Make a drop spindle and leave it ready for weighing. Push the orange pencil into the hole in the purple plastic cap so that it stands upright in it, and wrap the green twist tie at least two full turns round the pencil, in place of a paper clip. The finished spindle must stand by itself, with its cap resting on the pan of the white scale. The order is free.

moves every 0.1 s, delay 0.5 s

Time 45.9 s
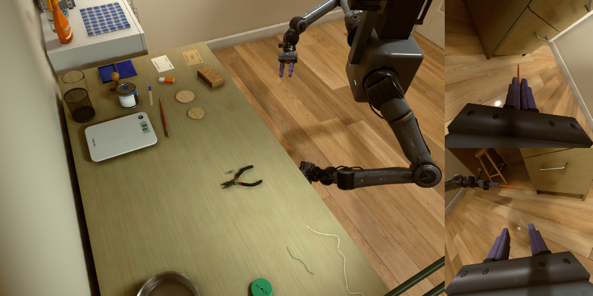C549 R585784629483557420413530540040e662706705 L575822493427551546519451585006e695760448

L471523464490486497500
L464522466491489497500
L459520470492491497500e462525508
L457517472493493496500e457523506
L456517475495494496500
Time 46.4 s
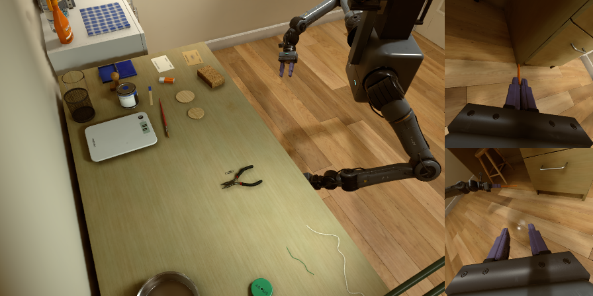C549 R585784629483557420413530540040e662707705 L568836472420559510489470595006e696767459

L456516476495495497500
L456515475495495497500
L456516475495495496500e448510505
L456516476495495496500
L456516477495495497500
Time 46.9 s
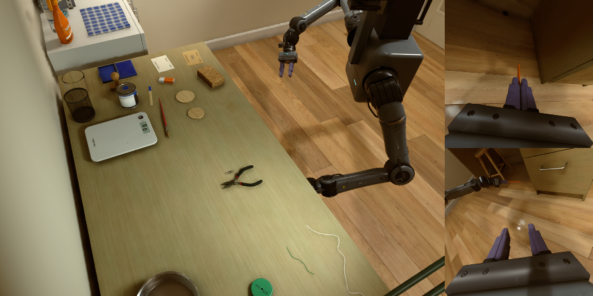C549 R585784629483557420413530540040e662706705 L547846458424564492475482595006e674780462

L456516477495495497500
L458515477495495497500
L469511483496496497500
L486505492
hold
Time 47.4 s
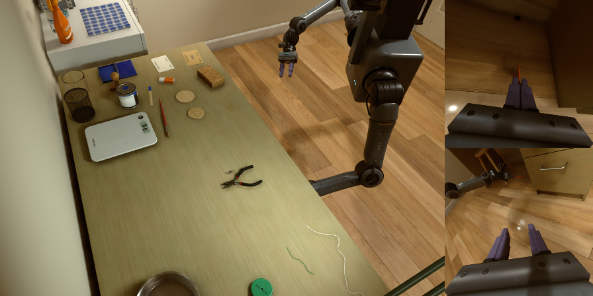C549 R585784629483557420413530540040e662706705 L522855444429567478465493594006e645784464

hold
hold
hold
L497499500
hold
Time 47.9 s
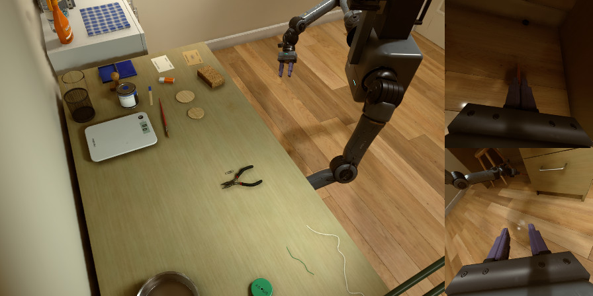C549 R584783629483557420413530540040e662706705 L508860437433568471460500592006e625781467

hold
L500500500
hold
hold
L499500500
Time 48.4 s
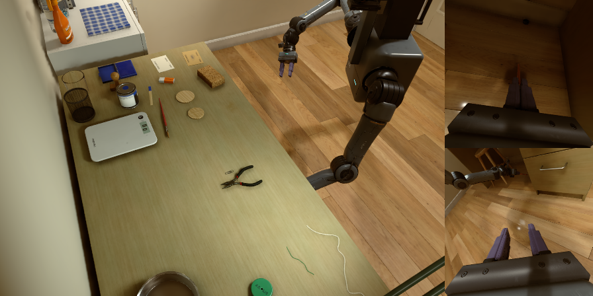C549 R584783629483557420413530540040e662706705 L509860437433568471460500592006e625781467

B503502499
B510506498
B519511496
B528517493
B536522491
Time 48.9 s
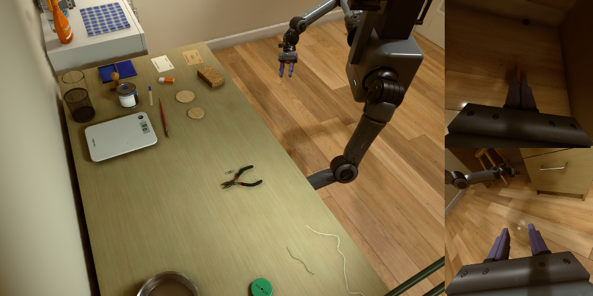C549 R585783629483557420413530540040e662706705 L508860437433568471460500592006e625781467

B543526489
B549529488
B553531487
B555532486
B555532486
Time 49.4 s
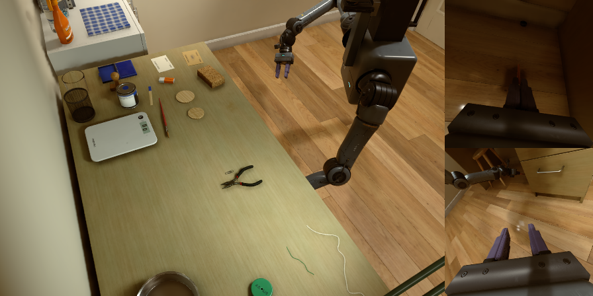C549 R574784625482557420414530542040e653706699 L494860434432568472462500593006e610781461

B555532486
B553531487
B548529488
B542525489
B536521491
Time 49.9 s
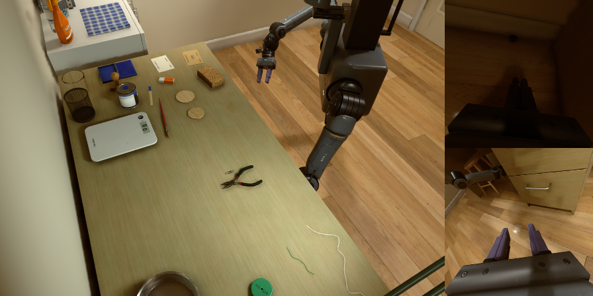C549 R546784614478557421417530546040e629706684 L457860428431568476467500594006e575781449

B528517493
B516510495
hold
hold
hold
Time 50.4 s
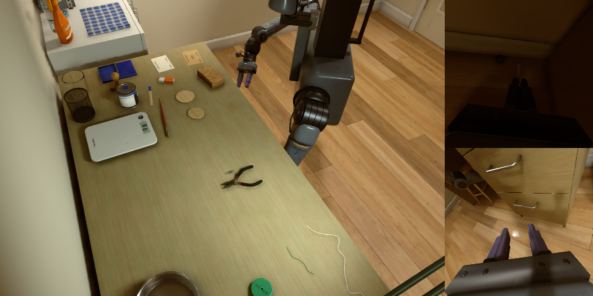C549 R521783606474557422419530550040e608706672 L423859424430568479471500596006e543781440

hold
hold
hold
hold
hold
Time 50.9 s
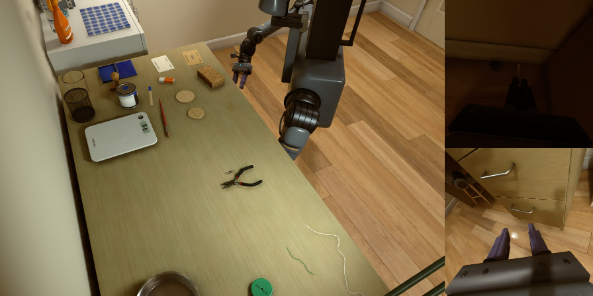C549 R520784605474558423419531550040e605706671 L420860424430569480472500596006e538781439

hold
hold
hold
L504501487500498500500
L512505476500495500500
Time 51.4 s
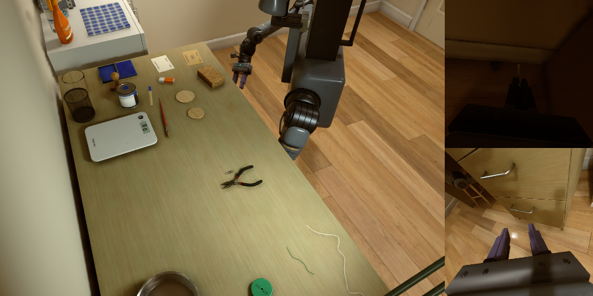C549 R518783605473557422419530550040e605706671 L419860424430568480472500596006e538781439

L517506472500494500500
L517507473500495500500
L512507476500495500500
L508508479500496500500
L503509484500497500500
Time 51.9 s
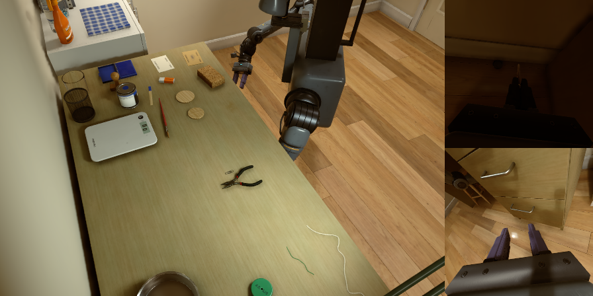C549 R518783605473557423419530550040e605706671 L421861419431568477469500595006e539781437

L501508489
L500506494500499500500
L501504497
hold
hold
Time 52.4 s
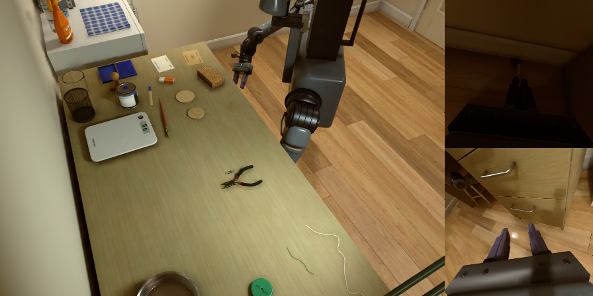C549 R518784605473557423419530550040e605706671 L427865406433568472461500592006e540780435

hold
hold
hold
hold
L501500500
hold
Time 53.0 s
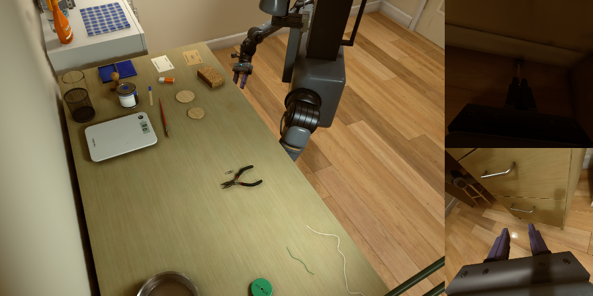C549 R518784605473557423419530550040e605706671 L427867404433568471460500592006e538779435

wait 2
L498504499499500501500
L497508499
L497509500499500501500
L498509499
L500508500
L501507501
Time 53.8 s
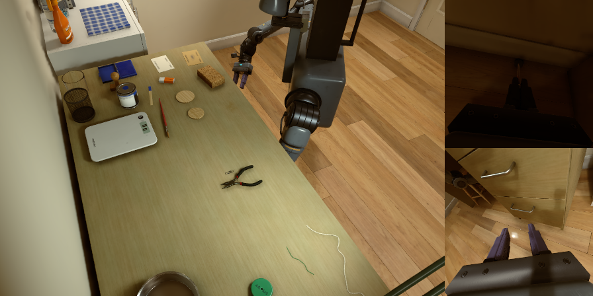C549 R519784605473557422419530550040e605706671 L427868404433568471460500592006e538779436

L506504502500500499500
L511500505501500498500
L519498508501500497500
L525497511501500497500e537512495
L527496513502500497500
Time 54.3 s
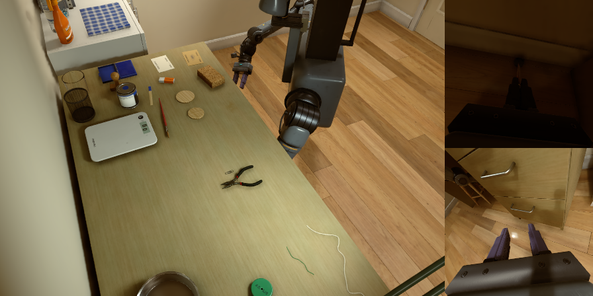C549 R518783605473557423419530550040e605706671 L427872404432567470460500592006e531777439

L526496514502500497500
L525496513502500497500
L524496512502500496500
L524497512501500496500
L522497511501500497500
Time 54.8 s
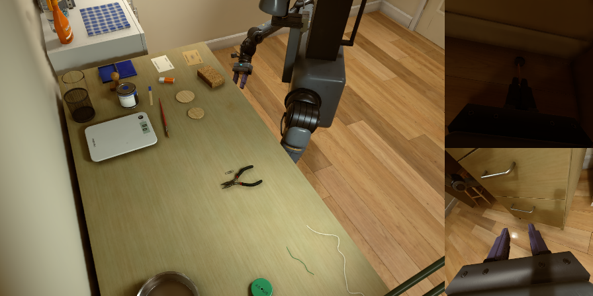C549 R519784605473557422419530550040e605706671 L438871409436571472460500592006e548783436

L515498508501500498500
L506500503
hold
hold
hold
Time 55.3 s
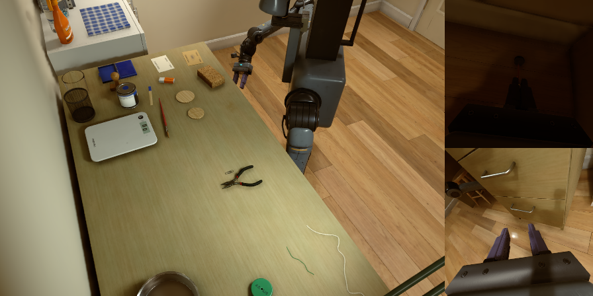C549 R519784605473557422419530550040e605706671 L451869416440576473460501592006e563784433

hold
hold
hold
B497498500
B490493500
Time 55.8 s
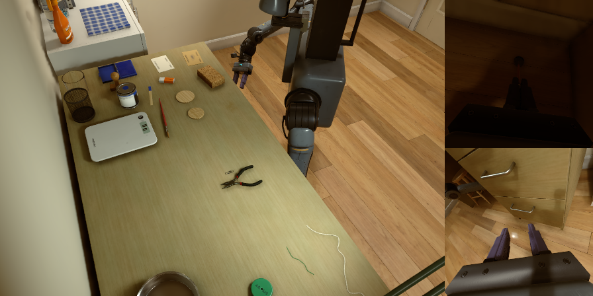C549 R518783605473557423419530550040e605706671 L452869417441576474460501592006e565784432

B480486500
B470480500
B462474500
B455469500
B451466500
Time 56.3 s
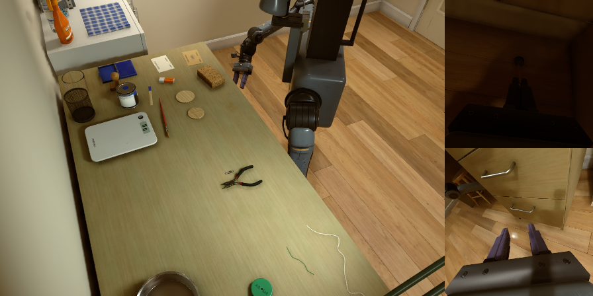C549 R519783605473557422419530550040e607706671 L453868417441576474460501592006e567784433

B449465500
B450465501
B452467501
B457471500
L498499499 B464475500
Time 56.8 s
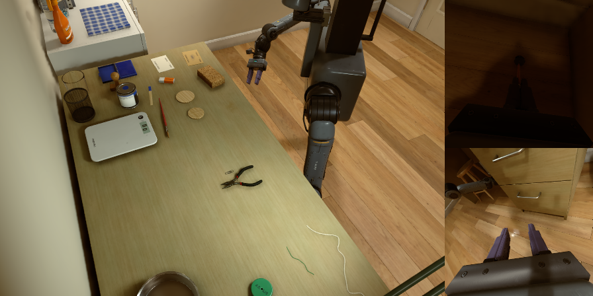C549 R545784617474557423419530550040e632706682 L479869428441576474460501592006e591784444

B472481500
B482487500
B492494500
hold
hold
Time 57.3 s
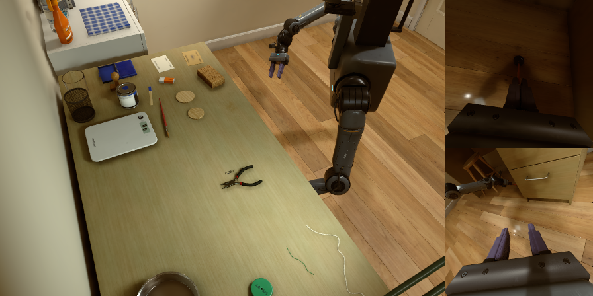C549 R574784629474558423419531550040e659706694 L509869441441576474460501592006e620784456

hold
hold
hold
hold
hold
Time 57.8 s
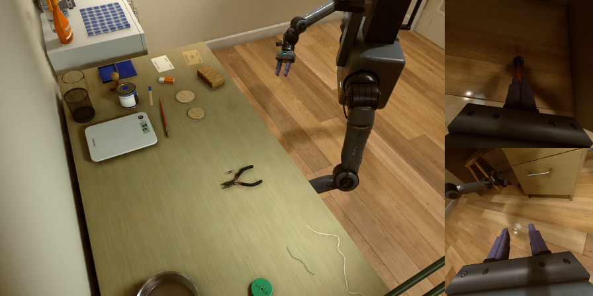C549 R578783631473557422419530550040e665706697 L512869443441576474460501592006e625784459

hold
hold
L512497504501502498500
L526495509502504496500
L536496513502505496500
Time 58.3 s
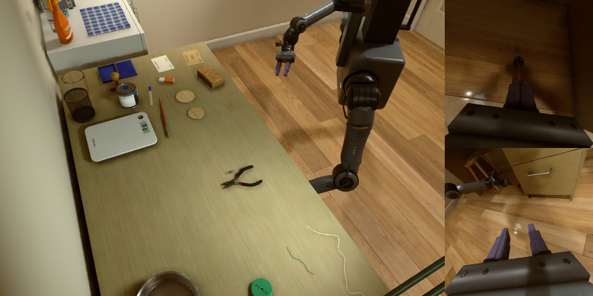C549 R579784632474557423419530550040e665706697 L513869443441576474460501592006e625784459

L540497516502506496500e535494493
L541497518501506495500e536493495
L540497520501506495500e534490495
L540497521502506496500e533488494
L541497520502506496500e532487494
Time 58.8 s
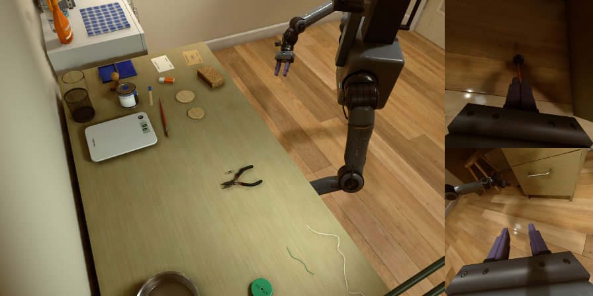C549 R578783631474557422419530550040e665706697 L522867446443579478464500593006e634782455

L542497519501506496500e530486494
L542497520501507495500e528485494
L541497522501509495500e526484494
L540497524500511496500e524483493
L539498526500513496500e521482492
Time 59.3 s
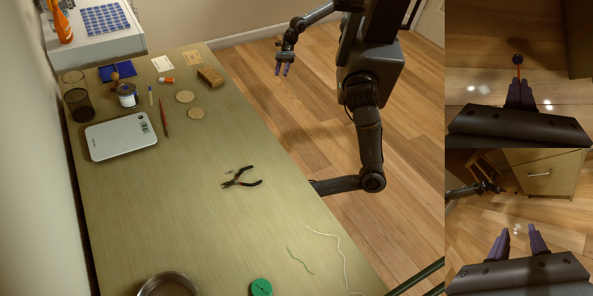C549 R578784631474557422419530550040e665706697 L545865457448584487476500597006e653776452

L539498527500514496500
L538498527500515496500
L536498528500516496500
L534498528500517496500
L533498529500518497500e495485480
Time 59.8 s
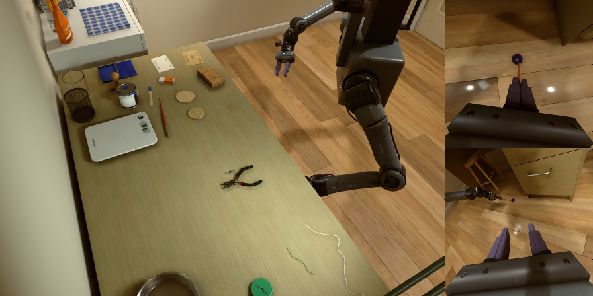C549 R578783631474557422419530550040e665706697 L569863470454589496494501600006e668767448

L531498531499518497500e481486470
R501503498500500500522 L529498532499517497500e472491471
R507518488501501502500 L526499533500516497500e473497480
R514534478501501504500 L524499535500515497500e476503489
R519540473501501504500 L522499536499514498500e477509495
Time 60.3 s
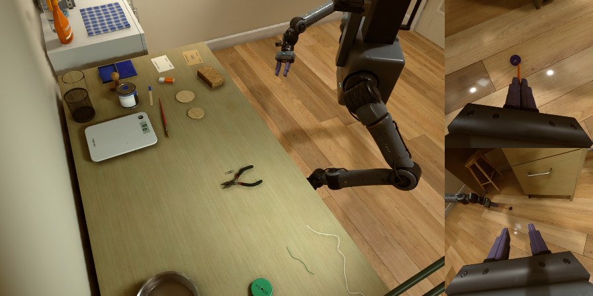C549 R578784631474557422419530550040e665706697 L589862486461592509526501597006e671758440

R520541473501502504500 L519499536499513498500e479512501
R519542473502502504500 L515499536500512498500e484514506
R518541474502501504500 L511499536500511499500e484517509
R518541474502501504500 L509500535500510499500e480519510
R518541473502502505500 L507500534500510499500e477519511
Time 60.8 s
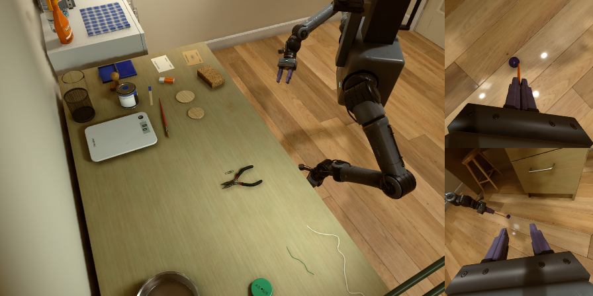C549 R584796623470557423418526551060e663709697 L603861504470594518554501584006e657757431

R518541472501502505500 L507499534500509499500e476519513
R518541473501501504500 L507499534500509500500e475519515
R519541473502501504500 L506500535500509500500e474518518
R519541474502502504500 L506500535499509499500e474518519
R518541474501502504500 L506499534499509499500e473517520
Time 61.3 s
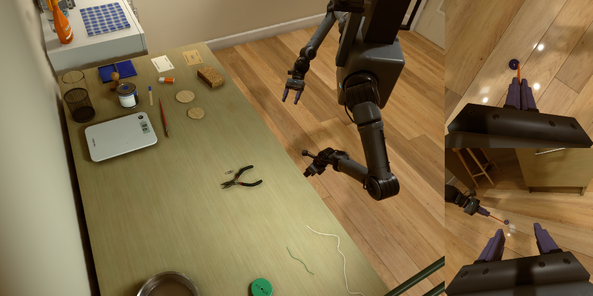C549 R594819608464557426418518554062e654723696 L610861524477594523571500571006e647767436

R518541473501501504500 L507499534500509499500e473515521
R519541473502501504500 L507500534500509499500e473513523
R519541473502502504500 L506499531500508499500e475511522
R517540474502502504500 L502493514500505500500e479503508
R514540475501501503500 L500487495e481495492
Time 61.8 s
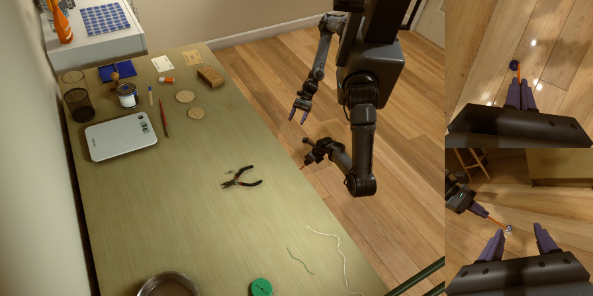C549 R604843593457555428418510556062e647745688 L614861544481595525582501558006e632777446

R510540475501501503500 L502480485e477490486
R505539477501501502500 L503474484e472488487
R499537482 L503472487e469487490
R495536488 L504474491e470488494
R492534492501500500500 L502483496e478492498
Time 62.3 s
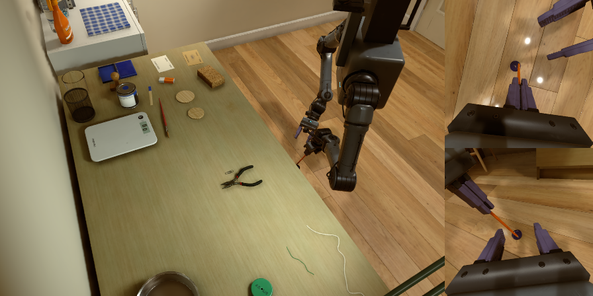C549 R613865578452553430419503558062e647768671 L616858554485595527588500548006e619780453

R493530492 L501493499e488496500
R497519494 Le496499500
R500508497
hold
hold
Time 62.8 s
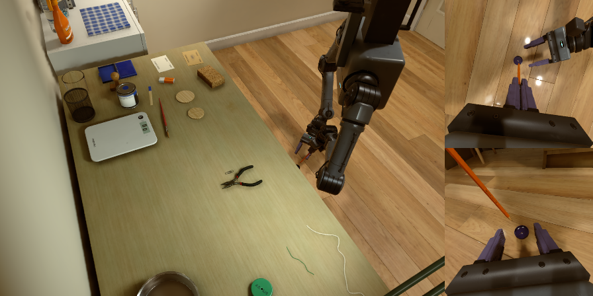C549 R613886568450553431419500559062e648782651 L617844548485595527588500548006e603774448

L499500501
R499500500
hold
hold
R501500499
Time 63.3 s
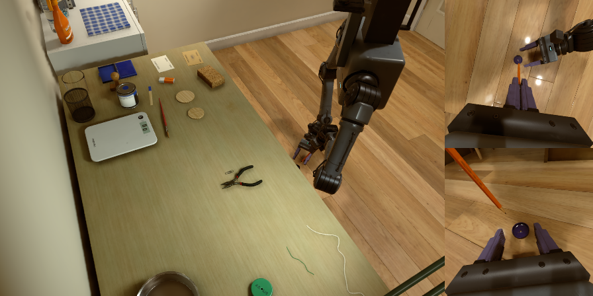C549 R612891567450553431419500559062e648784645 L618844548485595527588500548006e602774448

L501500500
R500500500
hold
hold
hold
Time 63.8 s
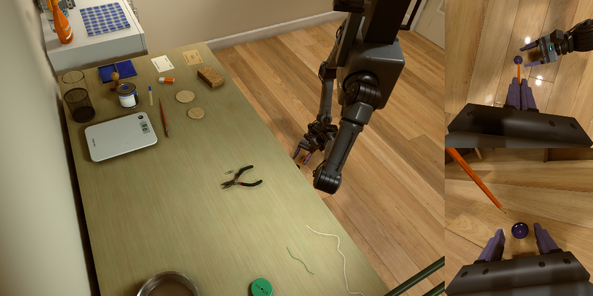C549 R612891566450553431419500559062e648784645 L618844547485595527588500548006e602774448

R496505494
R492509489 L500500500
R490510486
R491511487500501500500
R494511491
R498509497
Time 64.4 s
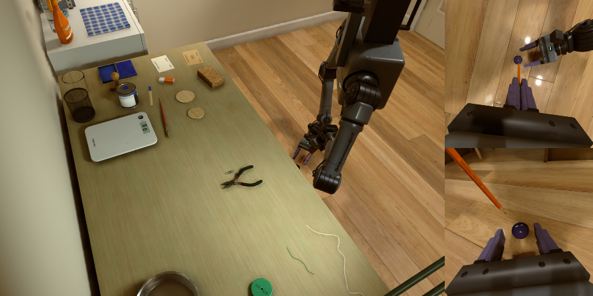C549 R611892566450553431419500559062e648785643 L618844548485595527588500548006e602774448

R500505501
hold
hold
R499500500500500500475
hold
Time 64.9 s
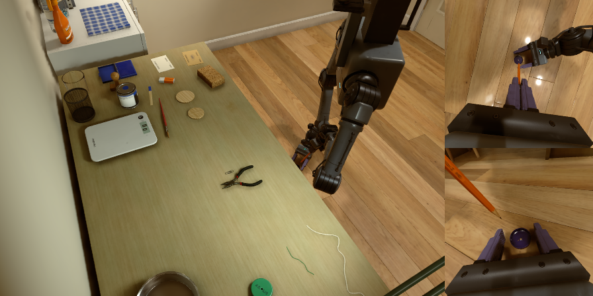C549 R607898560450553432420500560062e647788632 L618844547485595527588500548006e602774448

hold
hold
hold
hold
hold
